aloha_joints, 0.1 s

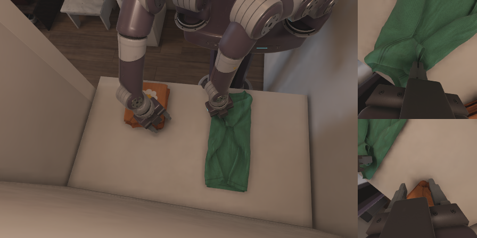R joints 19 20 49 78 21 39 -86, 433 -267 143, 1 24 -97, 77 -62 -15, 60. L joints -43 61 -1 109 -15 19 88, 334 -43 44, -2 14 -99, 49 -86 -13, 3. Torso joints 769. Base. Camera 677 -88 916, -32 -14 -94, -15 98 -9
[-0.757, 1.057, -0.025, 1.899, -0.269, 0.334, 1.530, 0.03, 0.338, 0.349, 0.854, 1.355, 0.363, 0.687, -1.506, 0.64, 0.769, 0.000, 0.000, 0.000]

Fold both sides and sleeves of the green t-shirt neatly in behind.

[-0.759, 1.057, -0.017, 1.906, -0.276, 0.292, 1.551, 0.05, 0.338, 0.349, 0.854, 1.356, 0.363, 0.687, -1.506, 0.64, 0.769, 0.000, 0.000, 0.000]
